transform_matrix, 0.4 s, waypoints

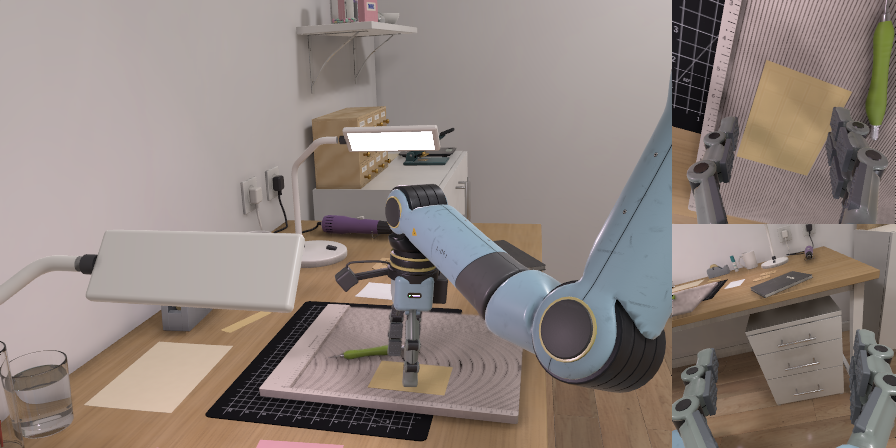R 397 -490 852, 72 68 -12, 66 -73 -19, 104. L 409 384 781, 5 7 -100, 88 -48 1, 76. Camera -303 857 1214, 86 -45 -25, -48 -88 -6
right matrix: 0.216 0.661 0.719 0.397 -0.054 -0.727 0.685 -0.490 0.975 -0.186 -0.121 0.852; gripper: 0.104
left matrix: 0.473 0.879 0.054 0.409 0.876 -0.476 0.074 0.384 0.091 0.013 -0.996 0.781; gripper: 0.076

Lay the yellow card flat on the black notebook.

right matrix: 0.215 0.661 0.719 0.397 -0.054 -0.727 0.684 -0.490 0.975 -0.186 -0.121 0.852
left matrix: 0.686 0.728 0.012 0.407 0.728 -0.686 0.008 0.377 0.014 0.003 -1.000 0.786; gripper: 0.099
